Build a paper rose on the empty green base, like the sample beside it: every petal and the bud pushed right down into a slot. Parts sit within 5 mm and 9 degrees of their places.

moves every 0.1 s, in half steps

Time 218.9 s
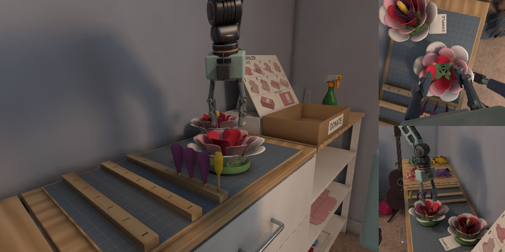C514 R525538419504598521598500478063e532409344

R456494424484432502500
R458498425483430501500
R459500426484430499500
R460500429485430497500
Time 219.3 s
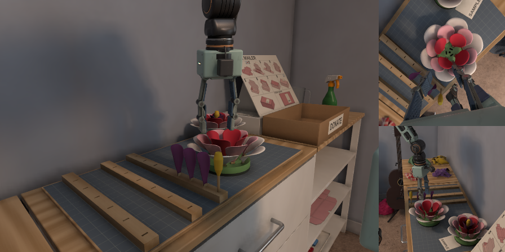C514 R516538403497599511595500530063e540404341

R456502424484432495500
R459504424487438494500
R462506433492452495500
R469506444493464496500
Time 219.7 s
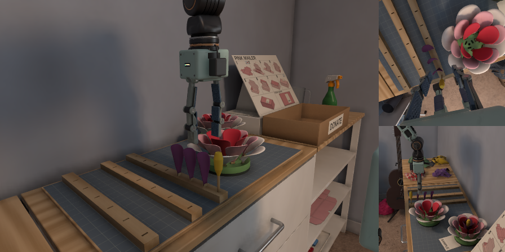C514 R508539389499600502577500564063e541402339

R481508466495480497500
R492510483
R499508494
hold
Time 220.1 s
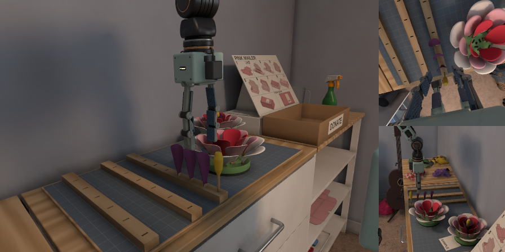C514 R505540384500600500571500571063e539403338

R500500500
hold
hold
R500522500500498500490
R501542498
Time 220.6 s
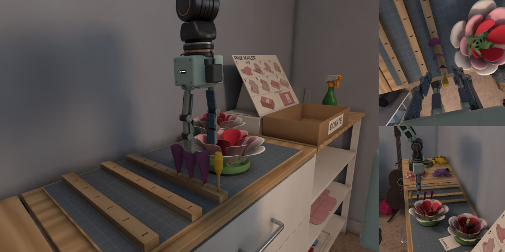C514 R505542384500600500570500571063e538404339

R501548498
R500540500
R500524500
hold
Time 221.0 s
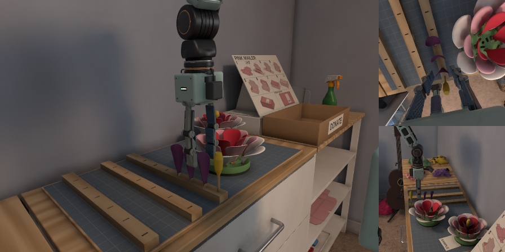C514 R505551383500600500570500571053e534408344

hold
hold
R500500500500500500480
hold
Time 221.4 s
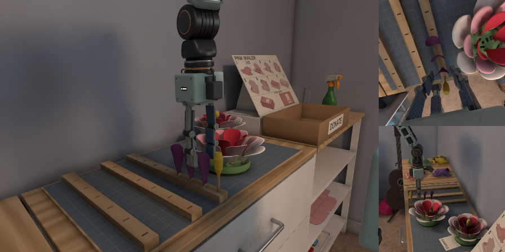C514 R506551383500600500570500571047e534408344

hold
hold
hold
R500500500500500500493
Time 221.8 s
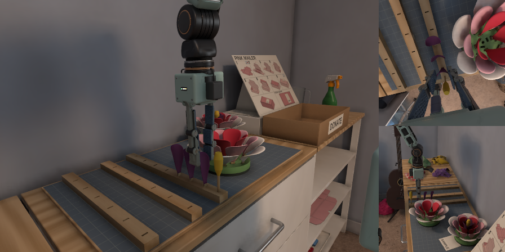C514 R506551383500600500570500571034e534408344

hold
hold
hold
R500498500
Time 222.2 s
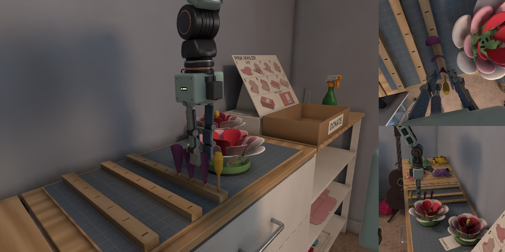C514 R506550383500600500570500571031e534408344

R500496500
hold
hold
hold
R500484500
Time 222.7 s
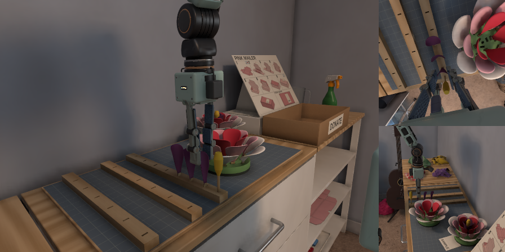C514 R506550383500600500570500571031e535407344

R502462501
R501432506500492500500
R502412511500480500500
R509406530502464501500
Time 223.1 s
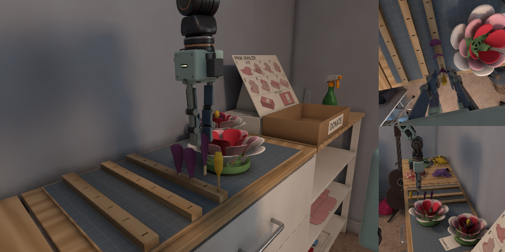C514 R506539384500600500567500574031e542401337

R518414550501450503500
R527438572499444502500
R534464588499440502500
R535488597499438502500
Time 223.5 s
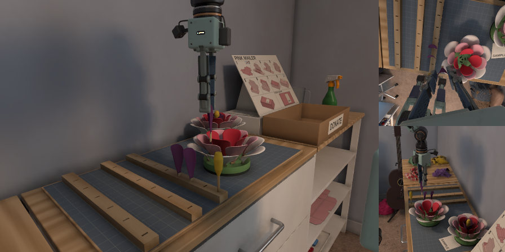C514 R511522399498600501529500596031e550399339

R534508595501442503500
R534534588502452501500
R527558572502462501500
R515568540502478501500
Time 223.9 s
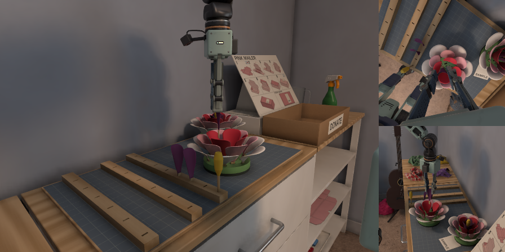C514 R518529417497600499493501600031e551407354

R506566513
R500546500
R498526499e487508506
R498510499
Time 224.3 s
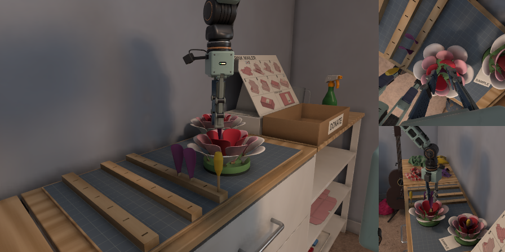C514 R519539419497600500490500600031e549411360

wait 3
R500500500
hold
hold
R508506498
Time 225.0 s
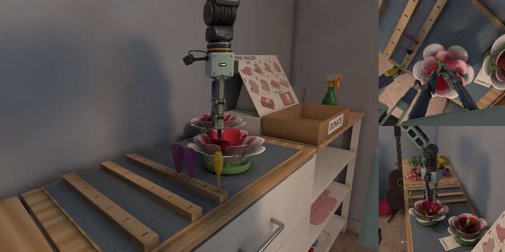C514 R519540419497600500490500600031e548411360

R517512496
R511516498
R500516500
R494514501
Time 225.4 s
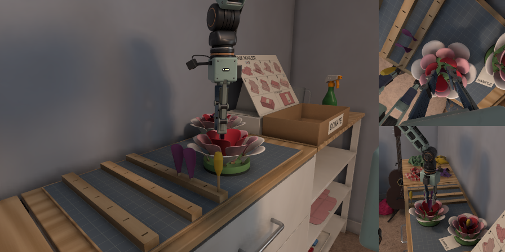C514 R521543419497600500490500600031e548412361

R496510502
R499508502
R500508500
R498510499
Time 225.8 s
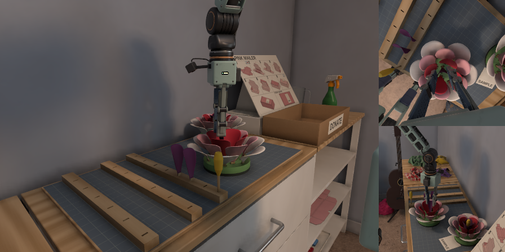C514 R520545419497600500490500600031e548413362

R498512499
R496518502499500494500
R493522503497500491500
R494516501
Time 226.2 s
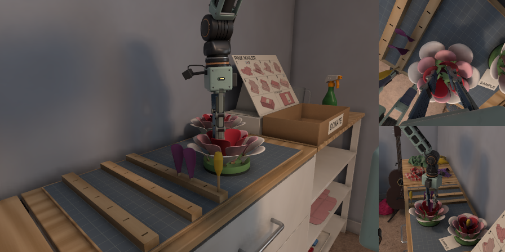C514 R519549419501600498490502600031e545416364

R499506502499500497500
hold
hold
R501502498500500500511
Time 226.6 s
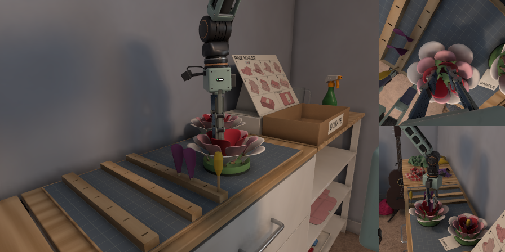C514 R519549420502600498490502600031e544417364

hold
R500500500
hold
R497496501
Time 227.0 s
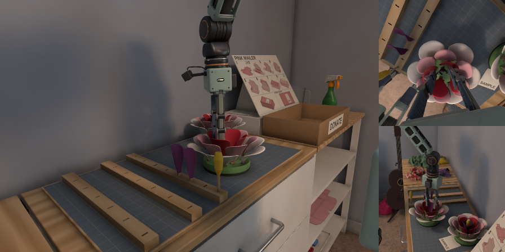C514 R519549419502600498491502600041e544417364

R497482501
R495464497502504501500
R484452478502520501500
R469452456500540500500
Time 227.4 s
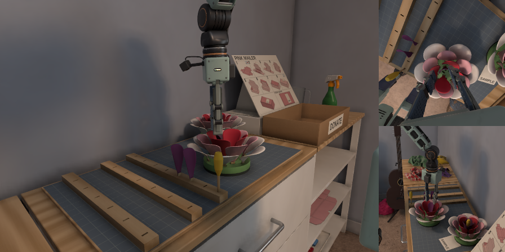C514 R517541416501600499501501600042e544413360

R452466441500558500500
R447486430500570500500
R445498427501572498500
R444502428503570499500
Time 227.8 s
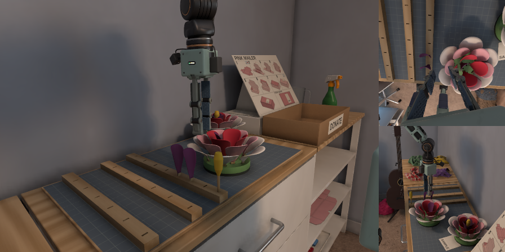C514 R505538401500600500549500587042e538408348

R449504436502558501500
R460506448500540500500
R474510467500522500500
R488512485500510500500
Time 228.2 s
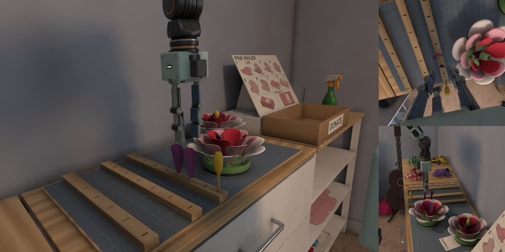C514 R498540391500600501570500571042e533407341

R496508495
hold
hold
R500500500
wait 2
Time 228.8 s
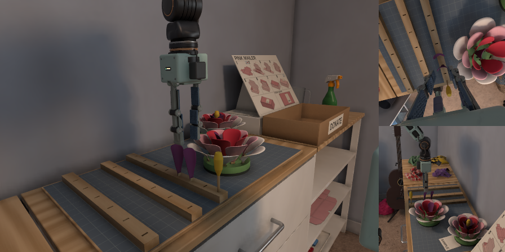C514 R497540391500600500571500571042e532407341

R500522500500500500511
R502542501
R502550501
R500540500500498500500
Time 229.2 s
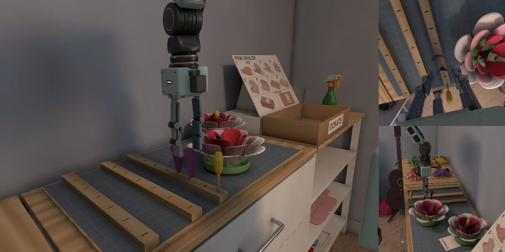C514 R498549391500600500571500571053e529411344

R499522497
R500506500
R500500500
hold
R500500500500500500480
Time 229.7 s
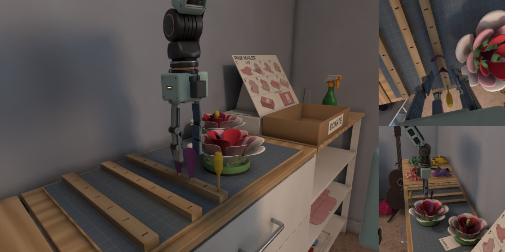C514 R498550391500600500570500571053e528412345

hold
hold
hold
hold
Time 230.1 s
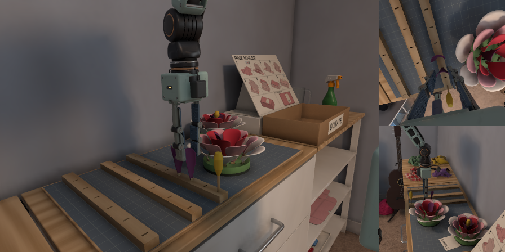C514 R498550391500600500570500571036e528412345

R500500500500500500493
hold
hold
R500500500500500500490
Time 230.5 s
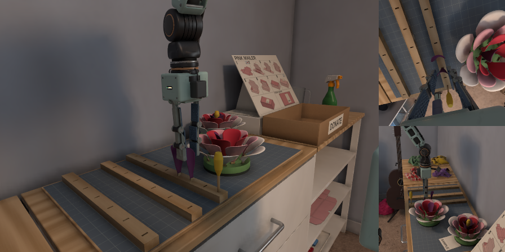C514 R498550391500600500570500571031e528412345

R500498500
R500498500500500500505
R500498500
R500500500500500500505
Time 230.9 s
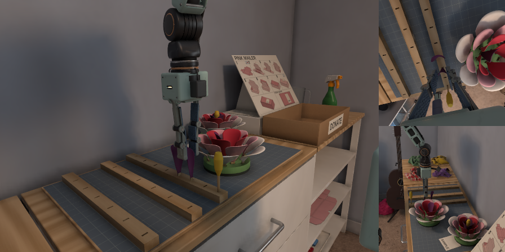C514 R498550391500600500570500571026e528412345

R500500500
hold
hold
hold
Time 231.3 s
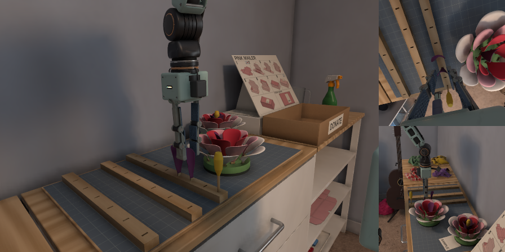C514 R498550391500600500570500571032e528412345

hold
R500498500
hold
hold
hold
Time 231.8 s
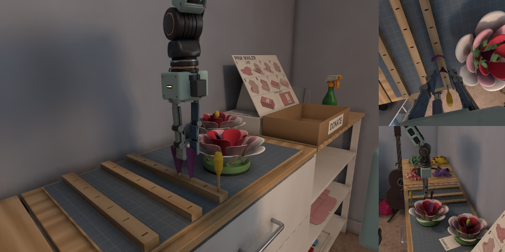C514 R498550391500600500570500571033e528412345

R500480500
R500458500500504500500
R502438501500524500500
R505430503500546500500
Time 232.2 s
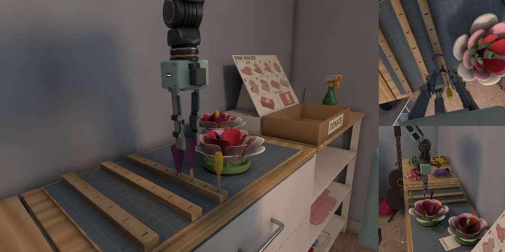C514 R498542391500600500575500566033e531408341

R509436508500564500500
R512446510500578500500
R514458511501582498500
R517464514501584498500
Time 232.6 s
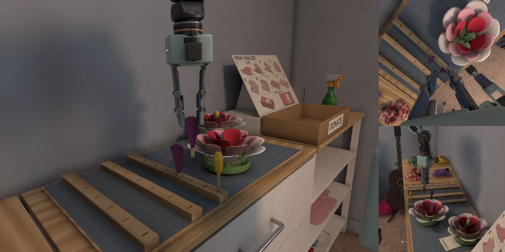C514 R500530393500600501598500518033e534404334

R521470516501584498500e495496478
R524476518501582498500e492498483
R524482518501582498500e491500487
R526484522501582498500e491502492
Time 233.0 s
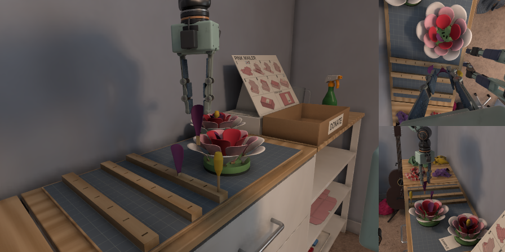C514 R505524397501600501590500456033e533403331

R527488520501582498500e489504495
R527492520501582498500e487506499
R529496521501582498500e483510501
R528498523501584498500e480512501
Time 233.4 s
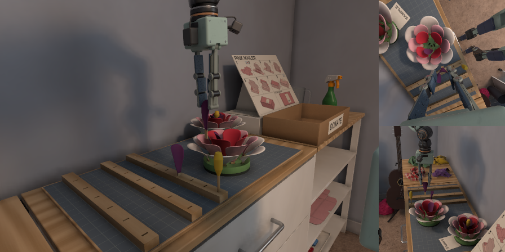C514 R511522401502600501554500416033e530404330

R528500523501582498500e479514503
R530500524501582498500e478516508
R533502523500584500500e477518509
R534504524501582498500
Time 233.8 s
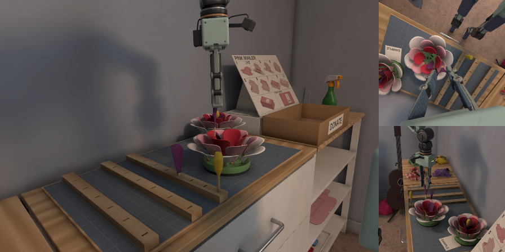C514 R518522407502600499487500401033e526408332

R536508526501582498500
R535512527501582498500
R535526527498580499500
R533542526498572499500
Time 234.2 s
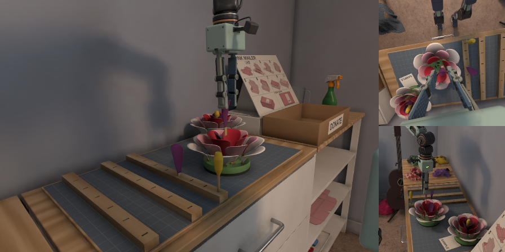C514 R526525412502600497431499427033e520414337

R521560516501544498500
R508566505503516499500
R503554499
R500530500
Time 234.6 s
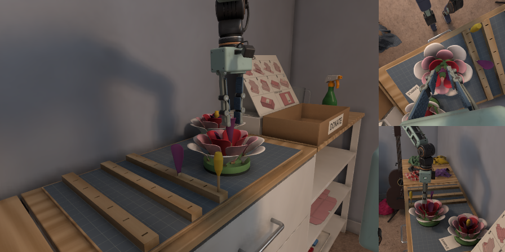C514 R529538415502600497418500443033e516421343

R498512499
R498504499
R500500500
hold
hold
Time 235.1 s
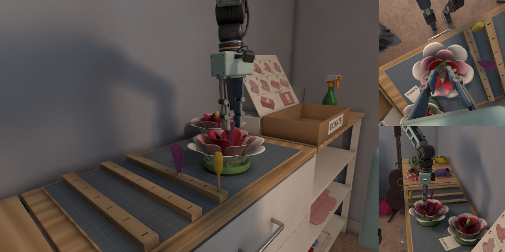C514 R528539415502600498418500442033e516421344

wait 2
R498506506
R499510513
R499514509
R500514500
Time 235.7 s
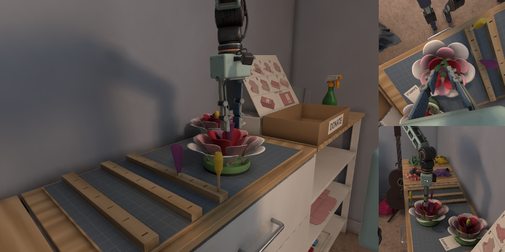C514 R528541416502600498418500442033e515423346

R500512496
R502510497
R501510498
R500510500
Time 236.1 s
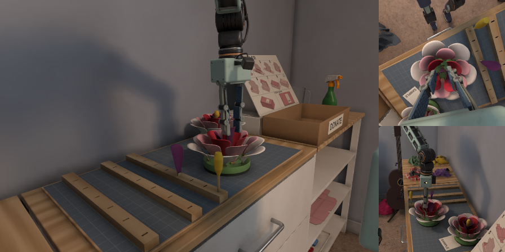C514 R528544416502600498418500442033e515424346

R500510500
R500512500
R500518496504500500500
R501522491509500501500
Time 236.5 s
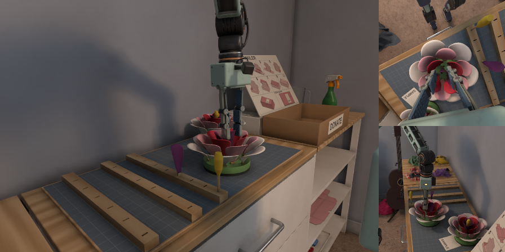C514 R529547415502600499418500442033e514425347

R500514493
R501504498
hold
hold
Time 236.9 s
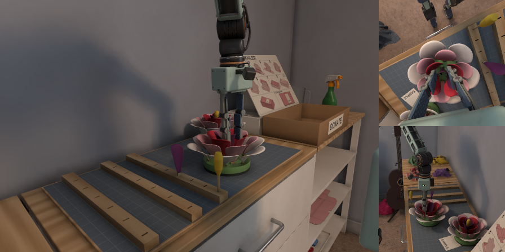C514 R529548415501600502418502442033e514424346

R500500500500500500509
hold
hold
hold
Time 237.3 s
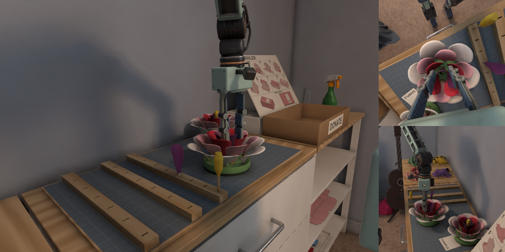C514 R529548415501600502418502442041e514424346

R498498499
R500482500
R498464499500494500500
R489456495500468500500
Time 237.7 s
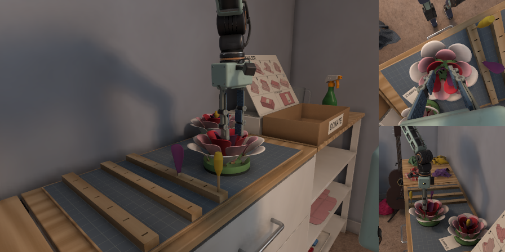C514 R528545415501600502419502441042e515422344

R476460489499440502500
R468476487499426502500
R465488487500420500500
R465496487500418500500
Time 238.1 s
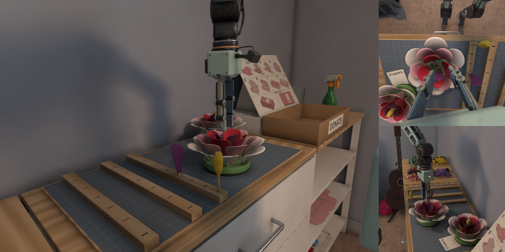C514 R522539412500600502459502409042e520416341

R465498487499416502500
R467498488497416501500
R472498489498418499500
R470498488500418500500
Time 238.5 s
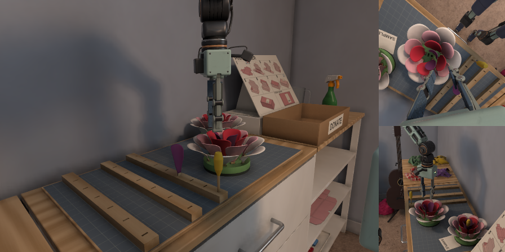C514 R516538410499600501513501401042e524413341

R472498489499418502500
R473500490499418502500e509496504
R472500489500416500500e508496503
R470500488500418500500e508496505
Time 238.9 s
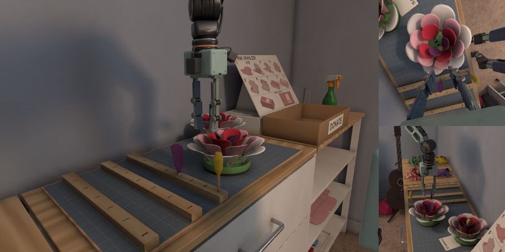C514 R509538407499600500574501433042e527411342

R469500489500418500500
R469500489500418500500
R470500488500416500500
R470500488500416500500
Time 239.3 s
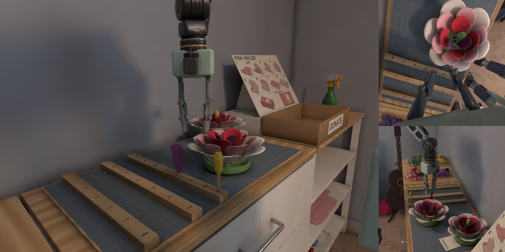C514 R502538404500600500599500489042e529411343

R467502488499418502500
R464502486499418502500
R462504485500422500500
R462504485500430500500
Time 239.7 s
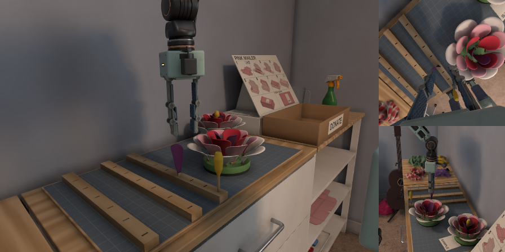C514 R496538402499600500591501542042e530411345

R468506487500446500500
R479508491500466500500
R489510495500486500500
R495508497
